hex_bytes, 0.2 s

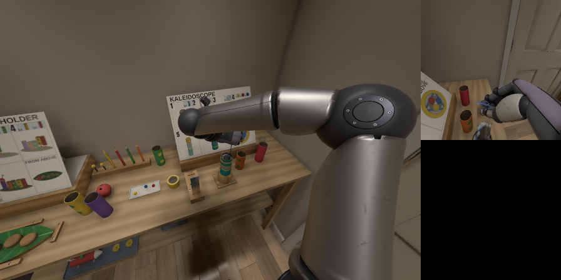R 80 314 399, 17 73 66, 96 4 -29, 0, tips 12 34 105, 20 44 105, 5 46 105, -9 37 47. Base. Head -19 39. Camera 578, 0 64 77, 100 0 0

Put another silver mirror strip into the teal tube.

7598068AD8157FC7EDFFF800800800800800800800800800800800800800800800800800
